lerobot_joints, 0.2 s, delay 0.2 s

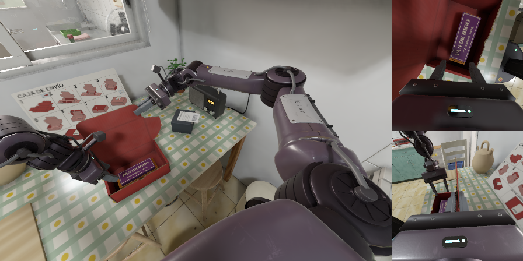R joints 95 49 -101 76 -25 61 65, 603 -103 254, -2 95 -32, 100 2 -2, 8. L joints 103 37 -105 104 -64 8 83, 500 67 118, 11 -27 -96, -97 -24 -5, 57. Torso joints 629. Base. Camera 124 -46 591, 57 -39 -72, -56 -83 0
{"right_j1.pos": 94.6, "right_j2.pos": 48.7, "right_j3.pos": -100.7, "right_j4.pos": 76.2, "right_j5.pos": -24.9, "right_j6.pos": 60.7, "right_j7.pos": 65.0, "right_grip.pos": 7, "left_j1.pos": 103.0, "left_j2.pos": 36.7, "left_j3.pos": -104.5, "left_j4.pos": 104.0, "left_j5.pos": -63.6, "left_j6.pos": 8.0, "left_j7.pos": 82.6, "left_grip.pos": 51, "t1.pos": 629.0, "forward.pos": 0.0, "left.pos": 0.0, "turn_left.pos": 0.0}

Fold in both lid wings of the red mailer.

{"right_j1.pos": 94.4, "right_j2.pos": 53.8, "right_j3.pos": -101.2, "right_j4.pos": 84.0, "right_j5.pos": -19.9, "right_j6.pos": 54.4, "right_j7.pos": 56.8, "right_grip.pos": 2, "left_j1.pos": 105.0, "left_j2.pos": 54.0, "left_j3.pos": -104.6, "left_j4.pos": 113.4, "left_j5.pos": -63.0, "left_j6.pos": 1.4, "left_j7.pos": 90.6, "left_grip.pos": 51, "t1.pos": 628.9, "forward.pos": -0.1, "left.pos": 0.0, "turn_left.pos": 0.0}
